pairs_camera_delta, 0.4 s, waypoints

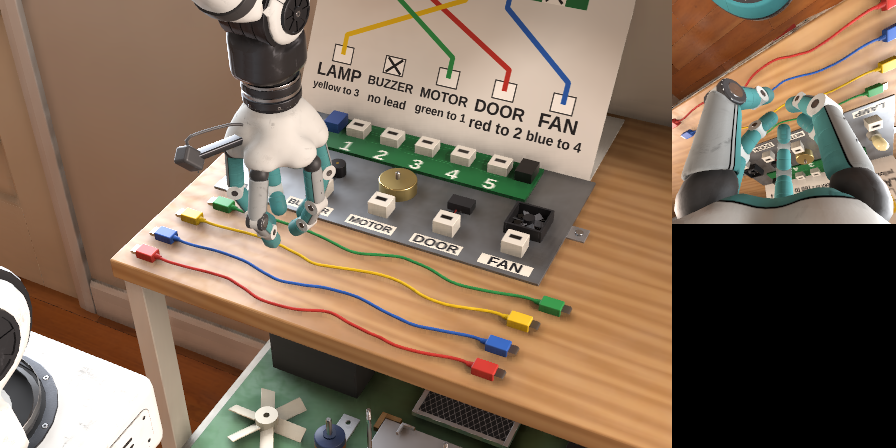R -56 -7 1103, 5 78 62, 35 -59 73, 38, tips 0 -32 146, 16 -5 147, 15 20 147, -14 20 147, -15 -5 147. Base. Camera 1583, -4 -78 -62

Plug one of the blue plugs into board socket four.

position x=-42 y=-10 z=+20 rotation rx=+1.8 ry=+27.1 rz=+21.6 thumb thumb_x=+0 thumb_y=+0 thumb_z=+0 index index_x=+1 index_y=+0 index_z=+0 middle middle_x=+0 middle_y=+0 middle_z=+0 ring ring_x=+1 ring_y=+0 ring_z=+0 little little_x=+0 little_y=+0 little_z=+0 | base forward=+0 left=+0 turn_left=+0.0
